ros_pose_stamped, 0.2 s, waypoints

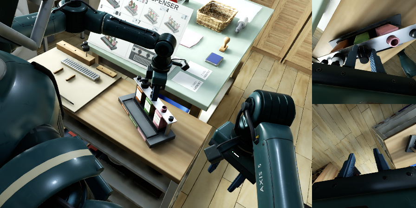R 359 -340 1075, 0 0 -100, 1 100 0, 46. L 535 47 929, 0 0 -100, -70 -71 0, 30. Base. Camera 5 -396 1536, 57 46 -69, 73 -66 16
right_pose: {position: {x: 0.3585, y: -0.3399, z: 1.0753}, orientation: {x: -0.004, y: -1.000, z: -0.001, w: 0.001}}
right_gripper: {position: 0.0458}
left_pose: {position: {x: 0.5353, y: 0.0471, z: 0.9293}, orientation: {x: 0.925, y: -0.380, z: 0.000, w: 0.002}}
left_gripper: {position: 0.0299}
base: {forward: 0.0000, left: 0.0000, turn_left: 0.000}

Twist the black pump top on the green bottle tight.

right_pose: {position: {x: 0.3585, y: -0.3398, z: 1.0755}, orientation: {x: -0.004, y: -1.000, z: -0.001, w: 0.001}}
left_pose: {position: {x: 0.5362, y: 0.0479, z: 0.9294}, orientation: {x: 0.926, y: -0.377, z: 0.000, w: 0.001}}
left_gripper: {position: 0.0449}
